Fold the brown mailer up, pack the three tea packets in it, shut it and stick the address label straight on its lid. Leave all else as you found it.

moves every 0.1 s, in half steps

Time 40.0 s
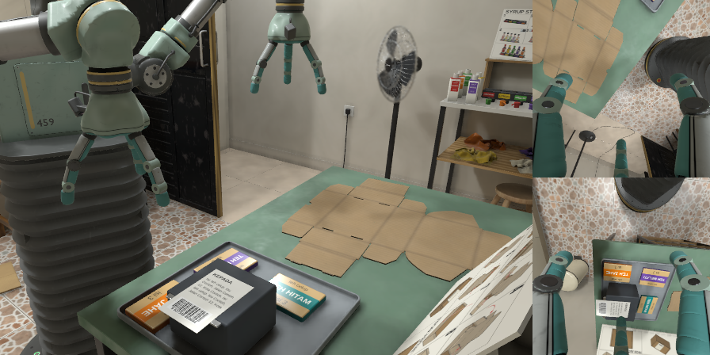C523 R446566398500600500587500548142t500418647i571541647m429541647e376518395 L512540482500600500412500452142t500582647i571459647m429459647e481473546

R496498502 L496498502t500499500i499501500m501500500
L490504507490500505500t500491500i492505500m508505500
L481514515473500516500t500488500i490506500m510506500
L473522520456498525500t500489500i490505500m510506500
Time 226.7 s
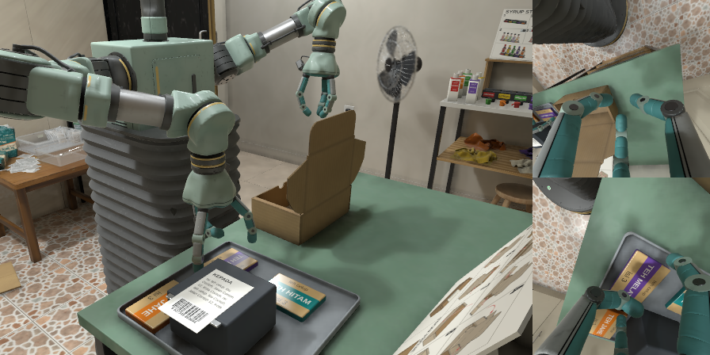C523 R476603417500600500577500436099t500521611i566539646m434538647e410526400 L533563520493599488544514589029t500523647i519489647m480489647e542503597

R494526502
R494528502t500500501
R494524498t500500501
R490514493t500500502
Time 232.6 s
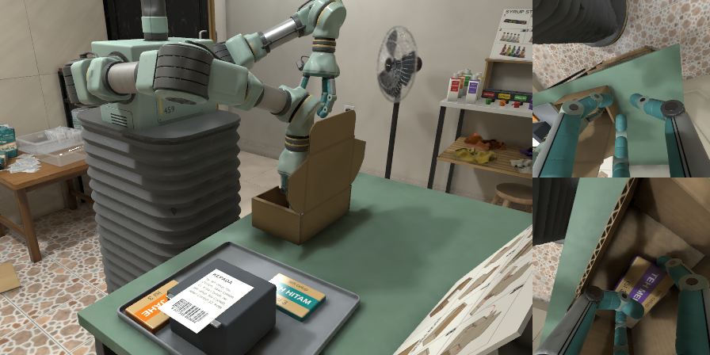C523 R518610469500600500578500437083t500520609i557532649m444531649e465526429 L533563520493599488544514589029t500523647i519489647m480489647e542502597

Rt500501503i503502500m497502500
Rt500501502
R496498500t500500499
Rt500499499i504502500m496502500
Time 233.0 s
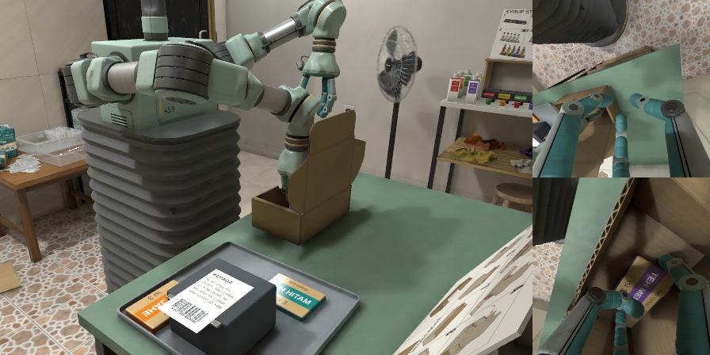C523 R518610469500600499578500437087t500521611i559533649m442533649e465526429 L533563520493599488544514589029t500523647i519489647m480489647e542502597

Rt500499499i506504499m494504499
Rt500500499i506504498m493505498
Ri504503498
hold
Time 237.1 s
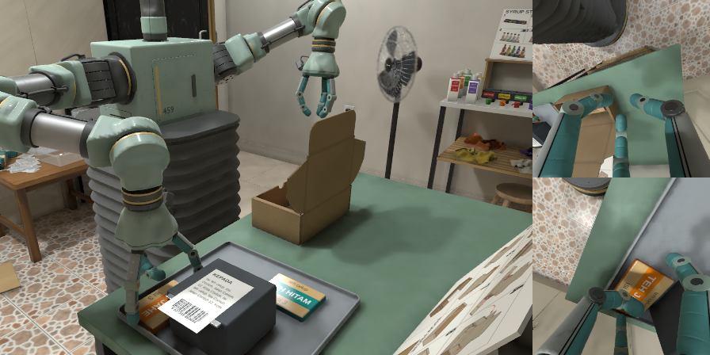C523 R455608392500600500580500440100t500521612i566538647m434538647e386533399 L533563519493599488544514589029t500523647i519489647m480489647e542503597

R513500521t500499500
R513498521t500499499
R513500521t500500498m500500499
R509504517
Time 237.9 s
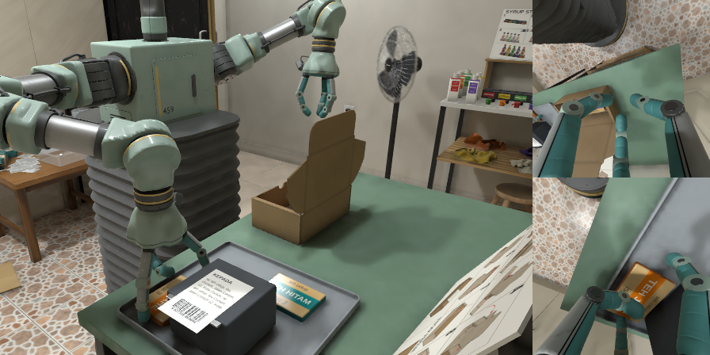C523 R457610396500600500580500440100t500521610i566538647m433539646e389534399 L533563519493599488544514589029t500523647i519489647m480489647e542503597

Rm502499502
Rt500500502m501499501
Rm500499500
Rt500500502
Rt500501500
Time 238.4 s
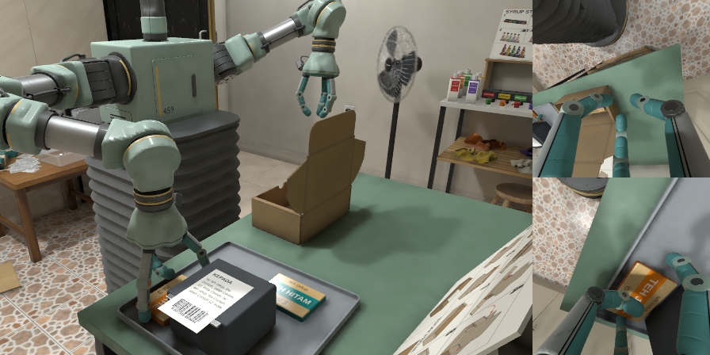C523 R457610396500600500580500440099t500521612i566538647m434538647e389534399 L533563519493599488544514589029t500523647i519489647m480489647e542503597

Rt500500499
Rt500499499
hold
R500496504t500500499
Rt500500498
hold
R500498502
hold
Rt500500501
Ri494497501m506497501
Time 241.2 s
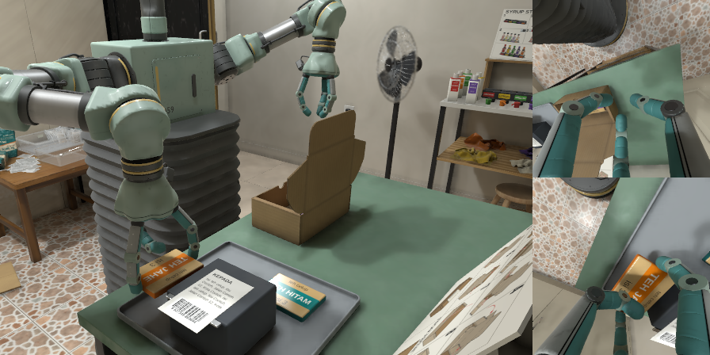C523 R455597393500600500580500440082t500521609i556530649m444531649e385528400 L533563519493599488544514589029t500523647i519489647m480489647e542503597

R543426579
R565450612
R578468633500502500500
R583478641
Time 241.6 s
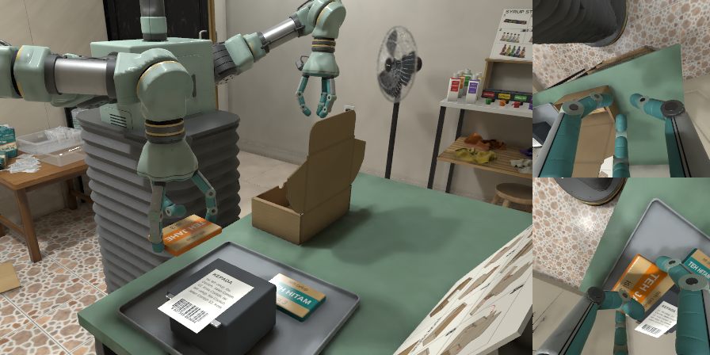C523 R462585404500600500580500440082t500521609i556530649m444531649e394520400 L533563519493599488544514589029t500523647i519489647m480489647e542503597

R583484645
R585490646502502500500
R587494644
R589496642
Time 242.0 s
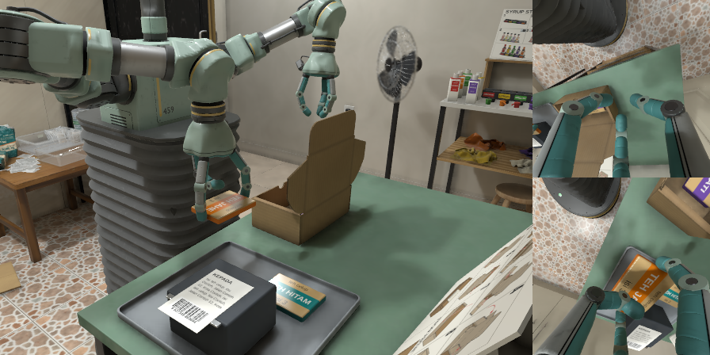C523 R478583429500600500579500439082t500521609i556530649m444531649e413513404 L533563519493599488544514589029t500523647i519489647m480489647e542503597

R590500640500502500500
R592504640
R594506638500502498500
R598508632500502498500
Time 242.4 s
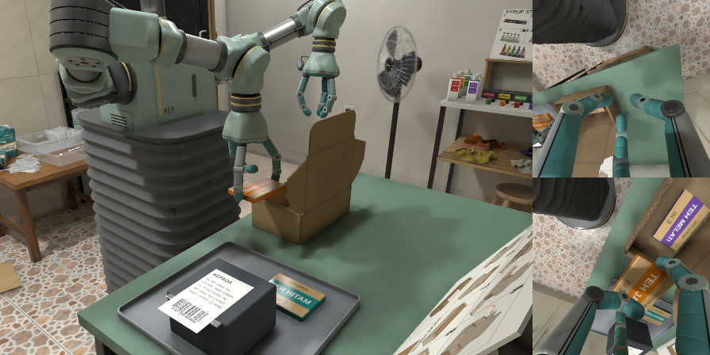C523 R492584450499600499578500438082t500521609i556530649m444531649e436508413 L533563520493599488544514589029t500523647i519489647m480489647e542503597

R611512611
R621522588502502498500
R612546561
R592574542
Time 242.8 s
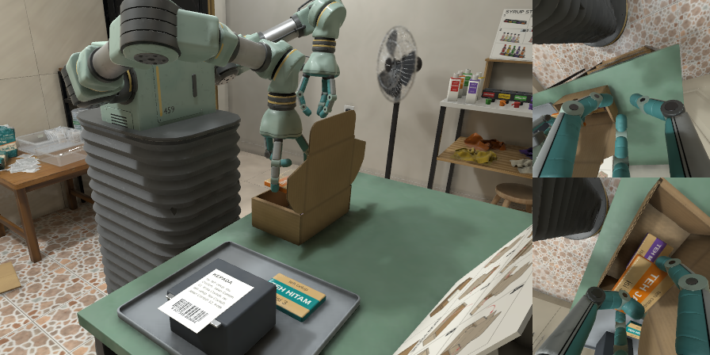C523 R508586465499600500578500437082t500521609i556530649m444531649e456510426 L533563520493599488544514589029t500523647i519489647m480489647e542503597

R557594522500500498500
R527602510
R508586500
R500564500
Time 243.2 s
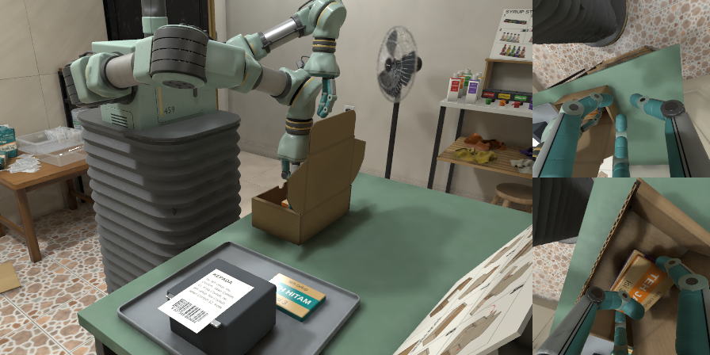C523 R518600469499600500578501437082t500521609i556530649m444531649e464521430 L534563520493599488544514589029t500523647i519489647m480489647e542502597

R496536500
R496516500
hold
hold
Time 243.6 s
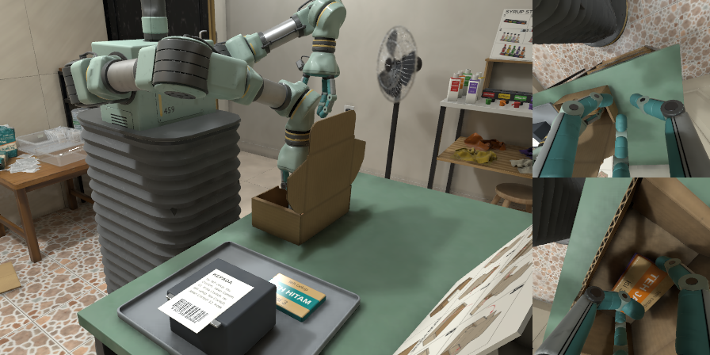C523 R518607469500600500578500437082t500521609i556530649m444531649e464524430 L533563520493599488544514589029t500523647i519489647m480489647e542502597

hold
hold
hold
R496498498
hold
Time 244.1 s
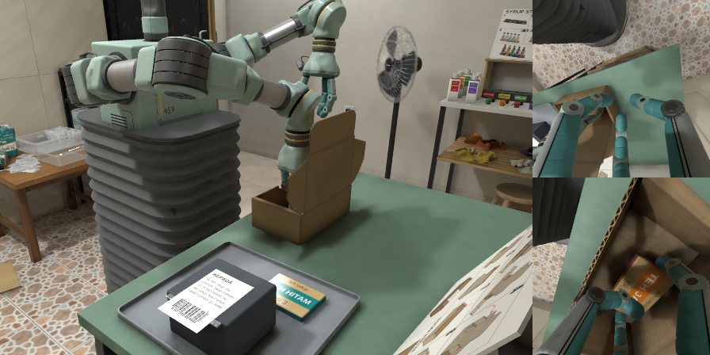C523 R518607469500600500578500437082t500521609i556530649m444531649e464524429 L533563520493599488544514589029t500523647i519489647m480489647e542503597

hold
hold
hold
Ri503502500m497502500
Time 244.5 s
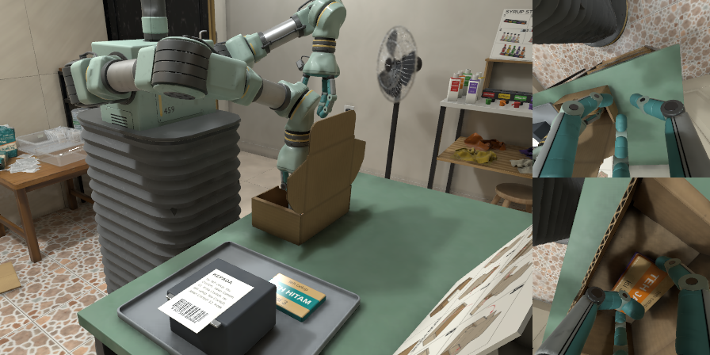C523 R518607469500600500578500437083t500521609i556530649m444531649e464524429 L533563520493599488544514589029t500523647i519489647m480489647e542503597

hold
hold
Rt500500501i503502500m497502500
Ri505504499m495504499
Rt500500501i506505498m494505498
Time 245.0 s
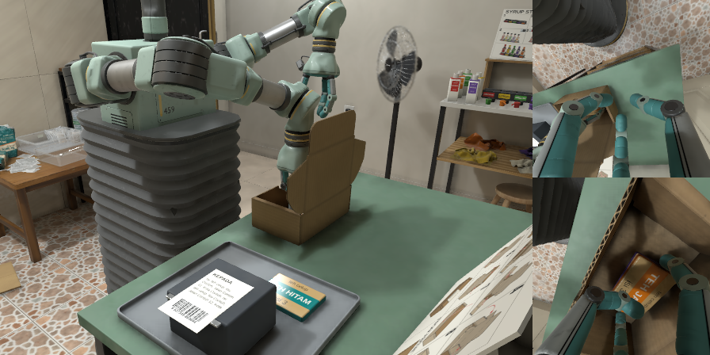C523 R518607469500600500578500437092t500521610i561534649m438535649e464524429 L533563520493599488544514589029t500523647i519489647m480489647e542503597

Rt500500502i506504498m495504498
Ri504503499
Rt500500502i502502499
hold
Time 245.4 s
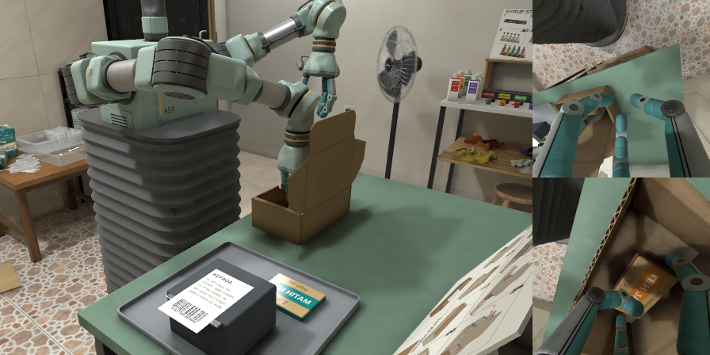C523 R518607469500600500578500437099t500521611i566538647m434538647e464524429 L533563520493599488544514589029t500523647i519489647m480489647e542503597

Rt500500499
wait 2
Rt500500499
R498488500t500500499
R498448500t500500499
R494402500
R468380492
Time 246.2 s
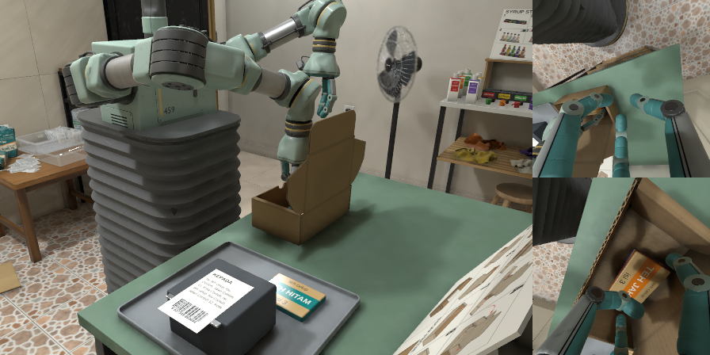C523 R518599468500600500578500437099t500521610i566538647m434538647e463520430 L534563520493599488544514589029t500523647i519489647m480489647e542503597

R437382480500498500500t500500501
R404412462502490502500
R385442441502476504500t500500501
R389466413504454506500t500500502
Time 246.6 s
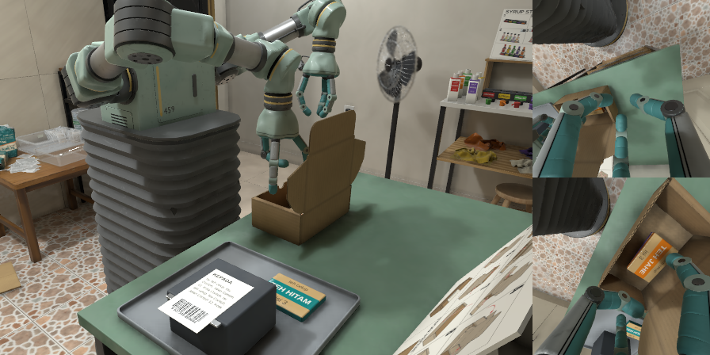C523 R504585462499600500582501443099t500521611i566538647m434538647e452509423 L533563520493599488544514589029t500523647i519489647m480489647e542502597

R405478388505436510500e397530417
R428482369505422512500e406546426
R445486360503416514500t500500499
R463488355501412514500t500499499
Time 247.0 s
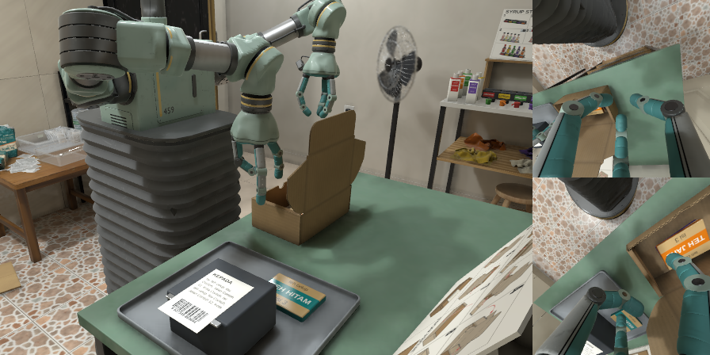C523 R494583445494600502596506474099t500521612i566538647m434538647e436514411 L533563520493599488544514589029t500523647i519489647m480489647e542503597

R479492350499412514500
R497494348499412514500t500500499
R514498347497412514500t500500498
R532502346495414512500
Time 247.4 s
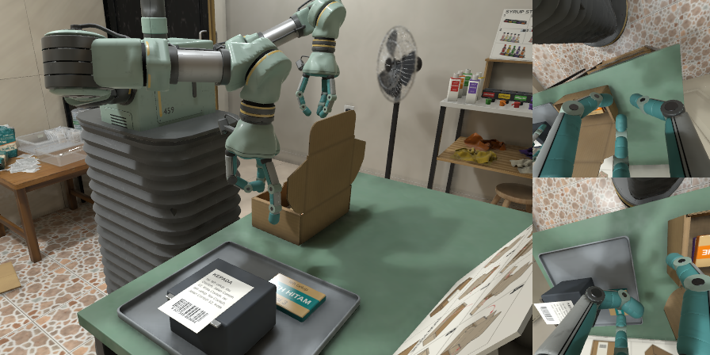C523 R493582419487599497595514526099t500521610i566538647m434538647e431520407 L533563520493599488544514589029t500523647i519489647m480489647e542503597

R543506348493416512500t500500499
R557508351493418510500
R565516360491422509500t500501501
R559536381492436507500
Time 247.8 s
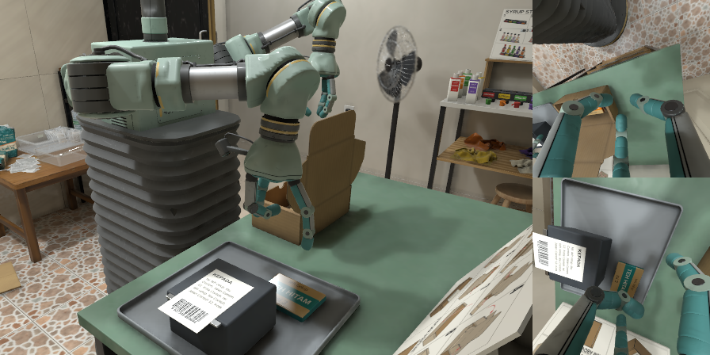C523 R502584395485598488575519564099t500521610i566538647m434538647e438528409 L533563520493599488544514589029t500523647i519489647m480489647e542503597

R548562411492450505500t500500502
R529588446494468504500t500500502
R516598473
R507576490
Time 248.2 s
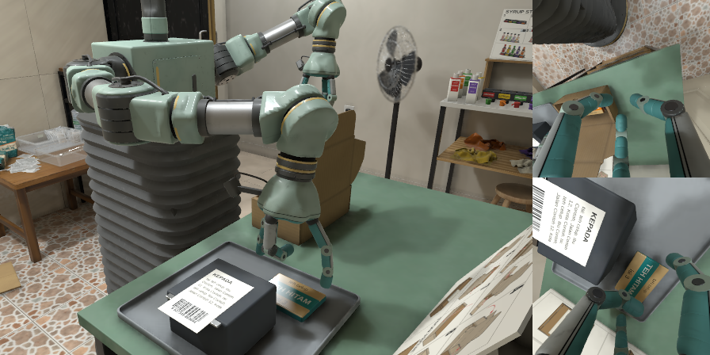C523 R506595386485597484562522575099t500521612i566538647m434538647e446539412 L533563520493599488544514589029t500523647i519489647m480489647e542503597

R502544500498498498500t500500499
R500516502t500499499
hold
Rt500500499
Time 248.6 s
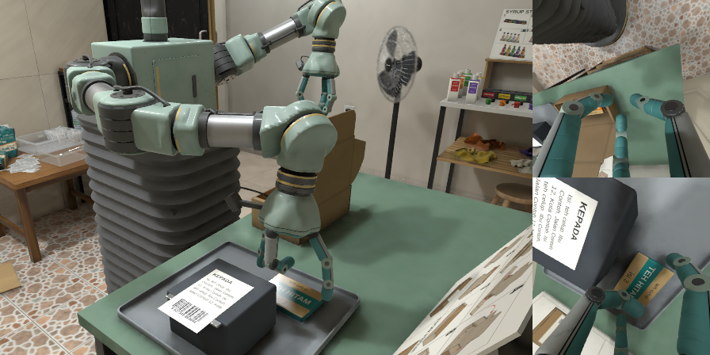C523 R507601386486597483562522575099t500521611i566538647m434538647e446543412 L533563520493599488544514589029t500523647i519489647m480489647e542503597

Rt500500498
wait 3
Rt500500501
R496496504t500501501
Rt500501502
hold
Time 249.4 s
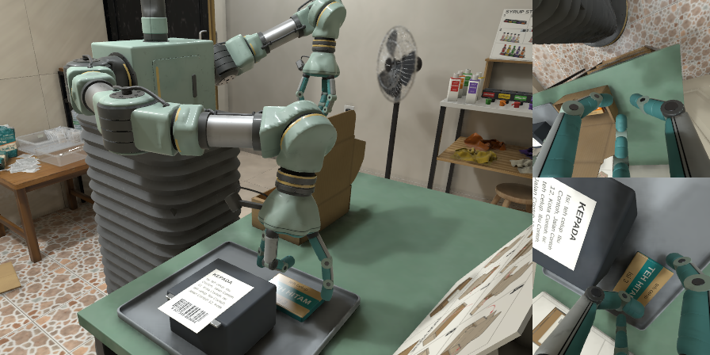C523 R507601386486597483562522575099t500521611i566538647m434538647e446543412 L533563520493599488544514589029t500523647i519489647m480489647e542503597

R498498502t500500502
Rt500500501
Rt500499499
R498506502500498500500t500499499
R498522502500496500500
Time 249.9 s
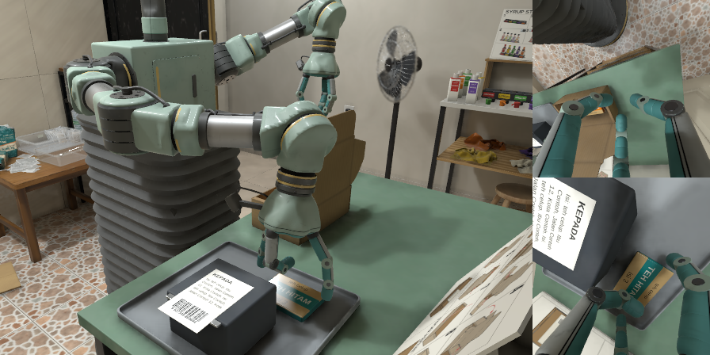C523 R507601386486597483562522575099t500521612i566538647m434538647e446543412 L533563520493599488544514589029t500523647i519489647m480489647e542503597

R498536502t500500498
R498540500500496500500
R498532500
hold
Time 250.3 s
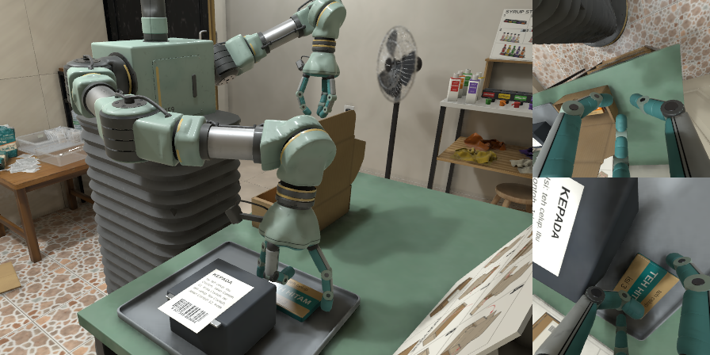C523 R507607386486597483560522577099t500521609i566538647m434538647e446547412 L533563520493599488544514589029t500523647i519489647m480489647e542503597

hold
Rt500500501
hold
Rt500500502
hold
